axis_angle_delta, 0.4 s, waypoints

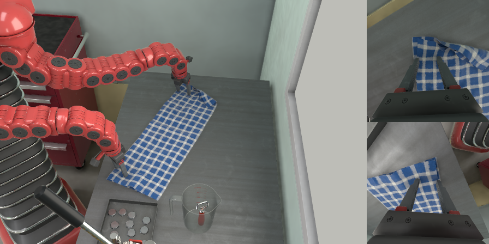R 510 299 15, -1 14 -99, -100 -7 0, 45. L 293 789 16, -12 25 -96, 91 40 -1, 47. Camera 1349 -79 1184, -54 45 -71, 63 78 1

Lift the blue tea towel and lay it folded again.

right position: 0.2 0.0 -0.3; rotation: 0.23 -0.96 0.13 0.4; gripper: 2.5
left position: 0.2 0.1 -0.3; rotation: -0.79 -0.61 0.04 0.5; gripper: 2.9
